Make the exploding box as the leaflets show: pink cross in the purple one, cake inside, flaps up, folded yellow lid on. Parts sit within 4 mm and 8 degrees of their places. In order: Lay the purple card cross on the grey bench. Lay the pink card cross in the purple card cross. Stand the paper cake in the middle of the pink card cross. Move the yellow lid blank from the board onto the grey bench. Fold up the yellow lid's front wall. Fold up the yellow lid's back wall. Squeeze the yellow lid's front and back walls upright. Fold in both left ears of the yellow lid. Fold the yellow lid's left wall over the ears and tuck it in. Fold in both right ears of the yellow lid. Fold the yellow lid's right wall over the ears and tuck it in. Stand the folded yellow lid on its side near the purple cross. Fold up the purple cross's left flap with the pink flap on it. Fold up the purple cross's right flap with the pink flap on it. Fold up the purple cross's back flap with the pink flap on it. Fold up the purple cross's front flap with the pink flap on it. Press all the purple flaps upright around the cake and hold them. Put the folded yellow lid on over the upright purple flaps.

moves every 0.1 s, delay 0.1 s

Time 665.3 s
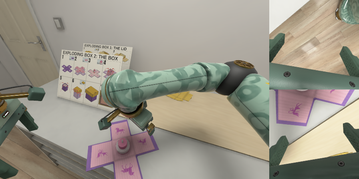C534 R510582318517593532436486576109e577535309 L429571284500600500536500407110e373522239

R554495542498527511500e553513485
R553496542498527510500e545515484
R553498542498527509500
R554498543497527509500
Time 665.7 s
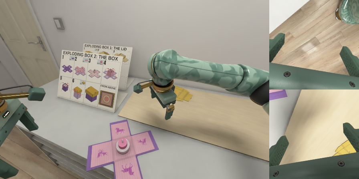C534 R531581335513596523470482593109e594540304 L429571284500600500535500407110e373522239

R554499542497527508500
R553500542497527507500
R553502542496527506500
R553504542496527506500
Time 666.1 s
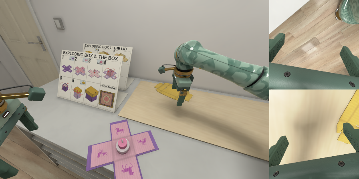C534 R558580356507599512518487597109e604542299 L429571284500600500536500407110e373522239

R549505539497526505500
R545505537497524503500
R537506531497520502500
R527507524498515502500
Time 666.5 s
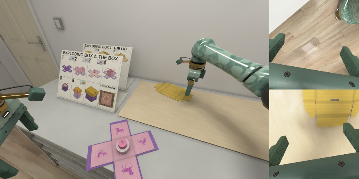C534 R580583373502600502555497584109e595542304 L429571284499600500536500407110e373522239

R520507517499511501500
R510504509500506499500
R501500503
R498498501501500499500
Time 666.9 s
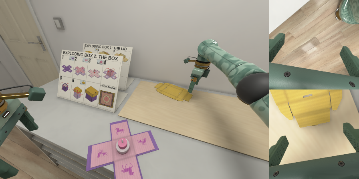C534 R588586379500600500566501575109e585540307 L429571284499600500536500407110e373522239

R499499500
R499503500500500500488
R499516500
R499528499
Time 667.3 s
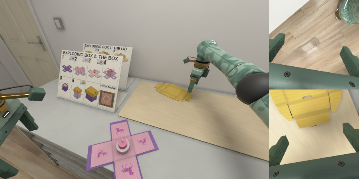C534 R587587379500600500566500575097e586542307 L429571284500600500536500407110e373522239

R499533499
R499532499
R499525499
R500516499
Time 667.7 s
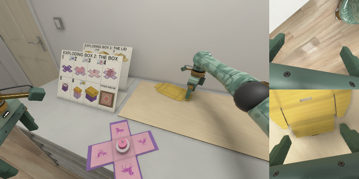C534 R587600379500600500566500575097e587548307 L429571284500600500536500407110e373522239

R500507500
hold
hold
R500501500500500500486
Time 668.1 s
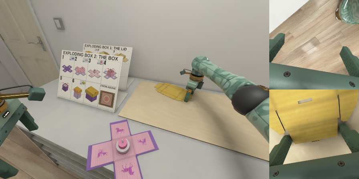C534 R587604379500600500566500575097e587550307 L429571284500600500536500407110e373522239

hold
R501501499
hold
hold
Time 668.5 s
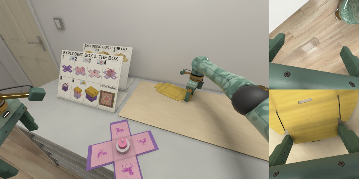C534 R587604379500600500566500575089e587550306 L429571284500600500536500407110e373522239

R500489500500500499490
R500470500
R500456499
R500453498
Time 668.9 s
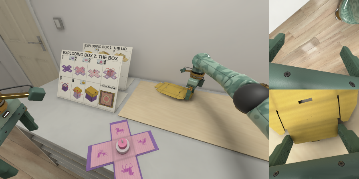C534 R587596379501600500566499575089e587545307 L429571284500600500536500407110e373522239

R495465493500500501500
R487482483499501501500
R481494472499503502500e537503485
R474497464498505503500
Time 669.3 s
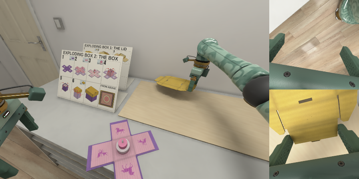C534 R584584376500600500566499575089e592542305 L429571284500600500536500407110e373522239

R470498459497506504500
R469498457497506504500
R469498457496506504500
R469498458496507504500
